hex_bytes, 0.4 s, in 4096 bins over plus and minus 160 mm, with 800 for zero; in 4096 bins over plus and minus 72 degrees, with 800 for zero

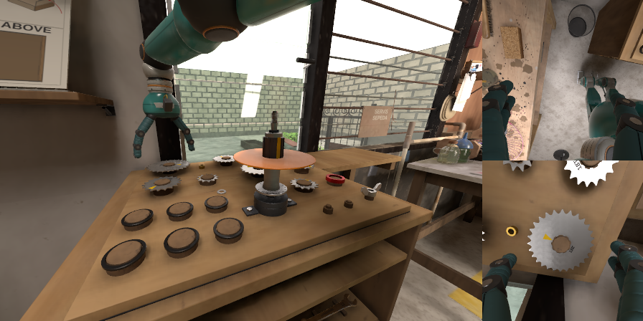R -212 95 464, -2 100 0, -80 -2 -60, 126, tips 0 -73 145, 12 72 146, -12 72 147. L -418 -182 -102, 0 100 0, 87 0 50, 126, tips 0 75 145, 12 -74 147, -12 -74 147. Base. Head -30 16. Camera 180, 0 27 96, 100 0 0

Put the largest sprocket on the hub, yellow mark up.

8008008008008008000008008008008008008008008008008008008008008008000008008008008008008008008008008F5852800800800
